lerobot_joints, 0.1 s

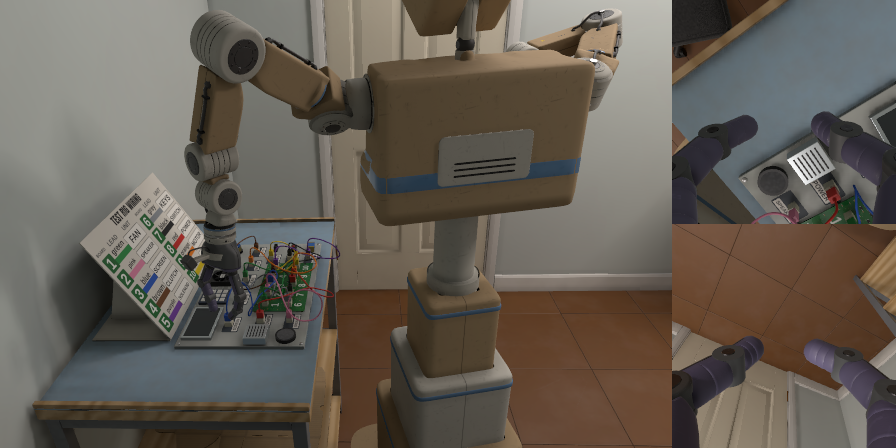R joints 112 42 -113 135 -71 -4 75, 321 -254 232, 17 4 -98, -26 97 0, 26, tips 0 -21 146, 0 21 147. L joints 44 146 -129 128 -19 -9 -77, -148 540 171, -11 10 -99, 69 72 0, 34, tips 0 26 146, 0 -25 147. Torso joints 659. Base. Camera -1027 427 772, 89 -12 -45, -16 -99 -5
{"right_j1.pos": 112.0, "right_j2.pos": 42.3, "right_j3.pos": -113.4, "right_j4.pos": 135.2, "right_j5.pos": -70.6, "right_j6.pos": -4.3, "right_j7.pos": 75.5, "right_grip.pos": 20, "right_thumb_x.pos": 0.0, "right_thumb_y.pos": -21.4, "right_thumb_z.pos": 146.2, "right_index_x.pos": 0.0, "right_index_y.pos": 20.9, "right_index_z.pos": 146.5, "left_j1.pos": 44.4, "left_j2.pos": 146.2, "left_j3.pos": -129.2, "left_j4.pos": 128.4, "left_j5.pos": -18.8, "left_j6.pos": -8.6, "left_j7.pos": -76.9, "left_grip.pos": 27, "left_thumb_x.pos": 0.0, "left_thumb_y.pos": 25.9, "left_thumb_z.pos": 146.2, "left_index_x.pos": 0.0, "left_index_y.pos": -24.9, "left_index_z.pos": 146.7, "t1.pos": 659.1, "forward.pos": 0.0, "left.pos": 0.0, "turn_left.pos": 0.0}

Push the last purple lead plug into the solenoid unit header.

{"right_j1.pos": 112.1, "right_j2.pos": 42.3, "right_j3.pos": -113.3, "right_j4.pos": 135.2, "right_j5.pos": -70.6, "right_j6.pos": -4.3, "right_j7.pos": 75.5, "right_grip.pos": 20, "right_thumb_x.pos": 0.0, "right_thumb_y.pos": -22.0, "right_thumb_z.pos": 146.2, "right_index_x.pos": 0.0, "right_index_y.pos": 21.8, "right_index_z.pos": 146.6, "left_j1.pos": 42.7, "left_j2.pos": 145.0, "left_j3.pos": -133.0, "left_j4.pos": 125.7, "left_j5.pos": -13.9, "left_j6.pos": -7.5, "left_j7.pos": -78.0, "left_grip.pos": 27, "left_thumb_x.pos": 0.0, "left_thumb_y.pos": 26.3, "left_thumb_z.pos": 145.9, "left_index_x.pos": 0.0, "left_index_y.pos": -25.3, "left_index_z.pos": 146.7, "t1.pos": 658.6, "forward.pos": 0.2, "left.pos": 0.0, "turn_left.pos": 0.0}
